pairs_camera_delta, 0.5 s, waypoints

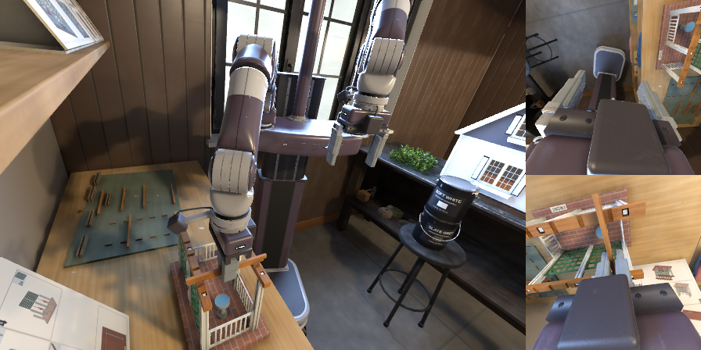R -71 190 470, -11 88 46, 46 46 -76, 12. L 215 -38 571, -11 88 46, -98 -3 -17, 94. Base. Camera 1448, 11 -88 -46

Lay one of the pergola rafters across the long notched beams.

R: position x=+13 y=+4 z=-4 rotation rx=+0.0 ry=+0.0 rz=-0.1 | L: position x=+0 y=+0 z=+0 | base forward=+0 left=+0 turn_left=+0.0
